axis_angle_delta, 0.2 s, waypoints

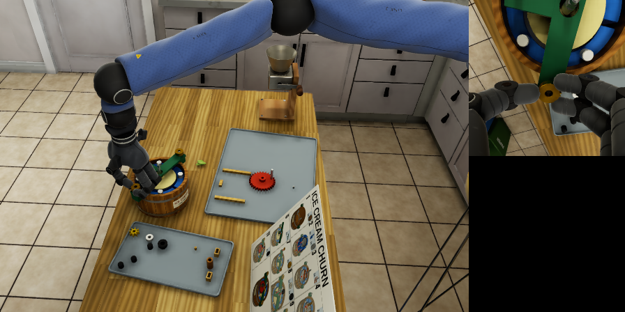R 996 -78 116, 0 0 -100, -97 24 0, 14, tips 0 -20 158, 15 17 160, -15 16 160. Base. Camera 581 627 947, 14 -73 -67, -98 -20 1

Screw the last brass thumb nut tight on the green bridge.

position: -0.1 0.0 -0.1; rotation: 0.01 0.00 -1.00 26.2; gripper: 0.0; thumb: 0.0 0.4 -0.3; index: 0.0 -0.5 -0.2; middle: 0.0 -0.5 -0.2
base: 0.0 0.0 0.0
